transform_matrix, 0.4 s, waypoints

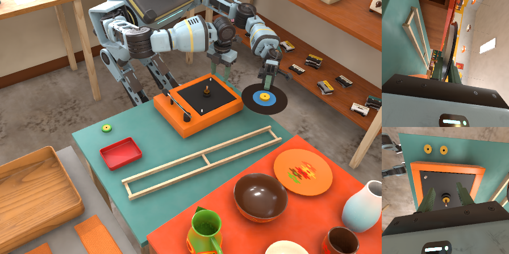R 572 -123 134, 1 1 -100, 100 5 1, 52. L 765 -73 132, 43 -90 -1, 1 0 100, 13. Camera 1231 -1097 1030, -44 54 -72, 75 66 3
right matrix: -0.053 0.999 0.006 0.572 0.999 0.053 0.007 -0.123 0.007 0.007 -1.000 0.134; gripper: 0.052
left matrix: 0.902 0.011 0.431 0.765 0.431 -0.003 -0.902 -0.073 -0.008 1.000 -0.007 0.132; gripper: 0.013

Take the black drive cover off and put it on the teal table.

right matrix: 0.220 0.976 0.003 0.563 0.976 -0.220 0.003 -0.187 0.003 0.003 -1.000 0.128
left matrix: 0.902 0.005 0.431 0.764 0.431 0.008 -0.902 -0.073 -0.008 1.000 0.004 0.134; gripper: 0.000
